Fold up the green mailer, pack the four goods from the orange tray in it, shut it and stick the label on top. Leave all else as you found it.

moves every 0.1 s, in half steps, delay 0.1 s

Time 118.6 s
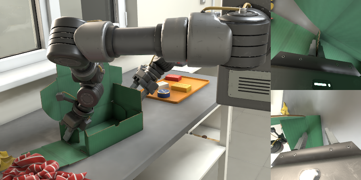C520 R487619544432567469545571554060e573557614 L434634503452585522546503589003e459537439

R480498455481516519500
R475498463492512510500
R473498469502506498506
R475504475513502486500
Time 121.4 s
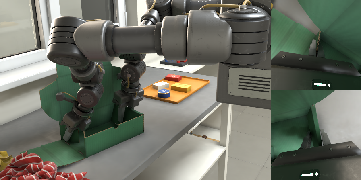C520 R484631531480595522575500566033e520532561 L434634503452585523546503589003e459536439

R502526510494500496500
R502518510
hold
R504512510502500496500
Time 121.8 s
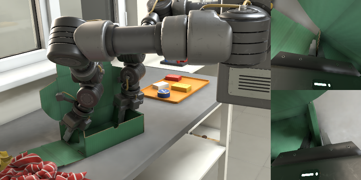C520 R484634531482596519575502566034e521535563 L434634503452585523546502589003e459536439

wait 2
R504510510502500496466
hold
R506510512
R506508512
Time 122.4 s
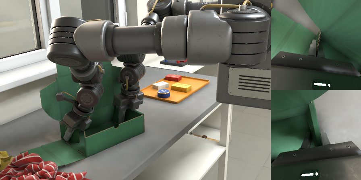C520 R484634531482597518575502566029e521535564 L434634503452585523547502588003e459536439

R506506510504500496500
R504506510
R500504508
R498502506
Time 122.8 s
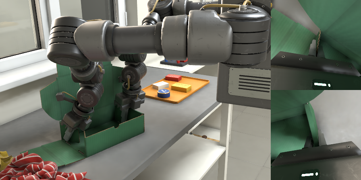C520 R485634533482597518576502565014e522535565 L434634503452585523547502588003e459536439

hold
hold
hold
R488502510510498508505
R481502519519498517500
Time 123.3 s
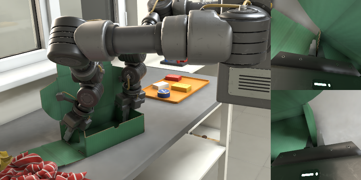C520 R485634533483597520576500565009e521535564 L434634503452585523547502588003e459536439

R477504523523500521500
R479508519521500517505
R483514515514502511500
R486520511508502508500
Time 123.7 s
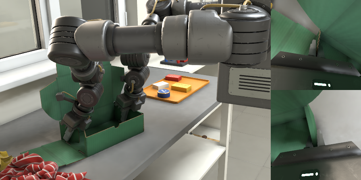C520 R483633536473591531575500566010e520535560 L434634503452585522546503589003e459536439

R486526511
R486530511
hold
hold
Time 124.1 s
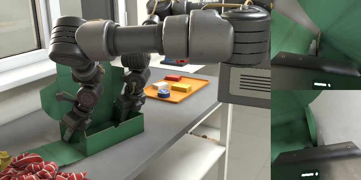C520 R483634536472591532575500566010e520536559 L434634503452585523546503589003e459537439

hold
hold
R490516508506502504490 L502514502
R494506504506500504500 L504510506
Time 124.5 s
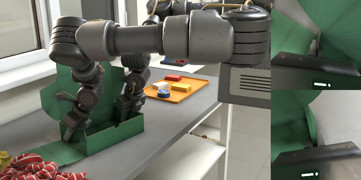C520 R483634536472591532575500566010e520536559 L434634503452585523546503589003e459537439

R494502508 L504510508
R491502516506496506500 L506510510
R489502530506490506500 L510510512
R488502544506486506500 L513510519498504500500
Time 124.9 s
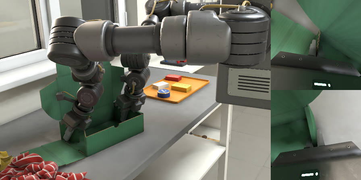C520 R483634537472591532575500566009e520535560 L434634504452585522546503589003e459536440

R486502558506482506500 L517510525500504500500
R484502565506478506500e522486551 L519510527502504502500
R481502571506476506500 L523510529504504502500
R481502571506476506500 L525510531
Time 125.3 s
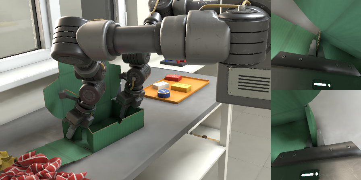C520 R481634546468591528566500575009e524533570 L436634507453586521545503589003e461537444

R479502569506476506500 L523512531506506504500
R480502565504478506500e536502557 L525512529
R482502559504480506500e538512555 L523512527506506504500
R482502549504484506500e528514541 L519512525e506506512
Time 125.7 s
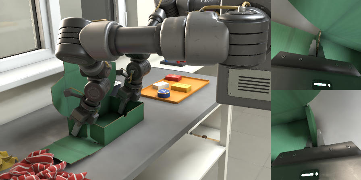C520 R479634559464591522553500585009e531531583 L440634512454586521544501590003e462538448

R485502535504490506500e519506527 L515512519
R487502526504494506500e513504517 L511512514506506508500
hold
R490504508504500506500
